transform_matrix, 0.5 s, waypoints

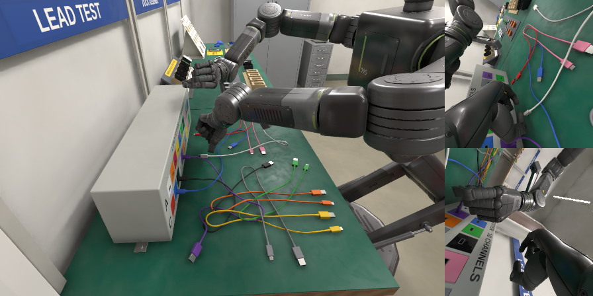R 658 48 212, 89 45 1, -44 87 23, 10, tips 18 29 106, 17 65 108, 6 44 74, -10 40 66, -21 39 60. L 598 106 40, 40 2 -91, -5 100 0, 9, tips 18 -30 106, 18 -64 108, 7 -43 75, -10 -40 66, -21 -40 60. Base. Camera 571 688 431, -2 -83 -56, -100 4 -2
right matrix: -0.091 -0.438 0.894 0.658 0.210 0.869 0.447 0.048 -0.973 0.229 0.013 0.212; gripper: 0.010; thumb: 0.018 0.029 0.106; index: 0.017 0.065 0.108; middle: 0.006 0.044 0.074; ring: -0.010 0.040 0.066; little: -0.021 0.039 0.060
left matrix: -0.914 -0.049 0.404 0.598 -0.046 0.999 0.017 0.106 -0.404 -0.003 -0.915 0.040; gripper: 0.009; thumb: 0.018 -0.030 0.106; index: 0.018 -0.064 0.108; middle: 0.007 -0.043 0.075; ring: -0.010 -0.040 0.066; little: -0.021 -0.040 0.060
base: 0.000 0.000 0.000

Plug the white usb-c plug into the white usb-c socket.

right matrix: -0.092 -0.438 0.894 0.658 0.209 0.870 0.447 0.048 -0.974 0.228 0.012 0.212; index: 0.017 0.065 0.107
left matrix: -0.914 -0.050 0.402 0.597 -0.047 0.999 0.017 0.106 -0.402 -0.003 -0.916 0.054; index: 0.018 -0.063 0.108; ring: -0.010 -0.041 0.066; little: -0.021 -0.040 0.059
